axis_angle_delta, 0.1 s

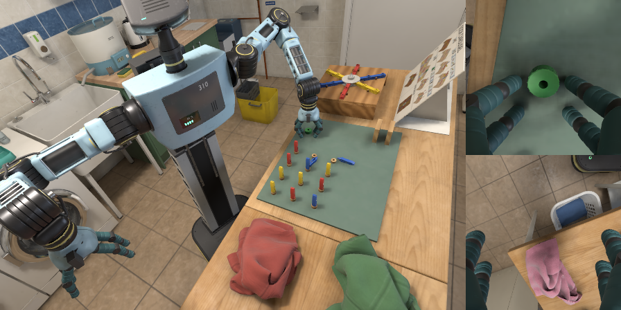R 361 -440 258, 0 0 -100, 0 100 0, 112, tips 19 -66 131, 19 66 131, -19 66 131, -19 -66 131. L 207 415 24, 0 0 -100, 76 65 0, 42, tips 18 29 131, 19 -29 131, -19 -29 131, -19 29 131. Base. Camera 802 -257 776, -66 32 -68, 58 79 -19

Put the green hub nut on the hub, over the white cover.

right position: 0.0 0.0 0.0; index: 0.0 0.0 0.0; middle: 0.0 0.0 0.0
left position: 0.0 0.0 0.0; rotation: 0.77 -0.58 0.26 0.1; gripper: 3.9; thumb: 0.0 -0.3 0.0; index: 0.0 0.3 0.0; middle: 0.0 0.3 0.0; ring: 0.0 -0.2 0.0
base: 0.0 0.0 0.0
